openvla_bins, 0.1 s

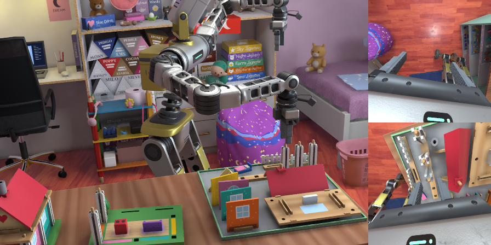R 360 54 1585, 6 93 37, 15 35 -92, 37. L 449 -362 2106, 6 93 36, -37 36 -86, 110. Base. Camera 1608, -6 -93 -36

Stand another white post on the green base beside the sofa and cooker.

128 134 131 128 128 128 87 128 128 128 128 128 128 255 128 128 128
